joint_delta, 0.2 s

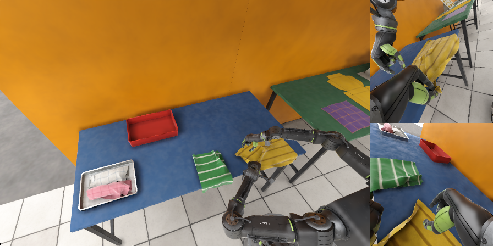R joints 87 3 -95 61 87 -43 24, 577 142 879, -11 19 -98, 76 64 4, 22, tips 15 21 124, 15 72 125, 6 43 74, -10 40 66, -21 39 59. L joints 55 65 -73 119 72 -37 10, 422 153 819, 0 -22 -98, -70 69 -16, 0, tips 17 -36 125, 17 -51 126, 7 -45 63, -10 -43 56, -22 -42 51. Torso joints 353. Base. Camera 58 747 1909, 64 -20 -74, -31 -95 -2

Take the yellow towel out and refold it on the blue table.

R500479486473521515477499t500500500i500500500m500500500r500500500l501500500 L499499499499498501500500t502470486i506529485m500500501r500500500l500500500 T501 B500500500
